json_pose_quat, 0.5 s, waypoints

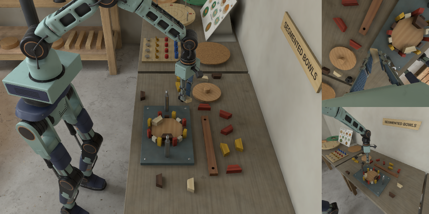R 604 163 128, 0 0 -100, -44 -90 -1, 23. Base. Camera 802 -863 1042, -21 69 -69, 96 29 0
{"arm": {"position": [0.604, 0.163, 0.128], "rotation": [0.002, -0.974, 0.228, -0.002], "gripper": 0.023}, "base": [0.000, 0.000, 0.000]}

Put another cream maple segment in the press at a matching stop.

{"arm": {"position": [0.587, 0.073, 0.116], "rotation": [0.000, -0.970, 0.244, -0.004], "gripper": 0.012}}
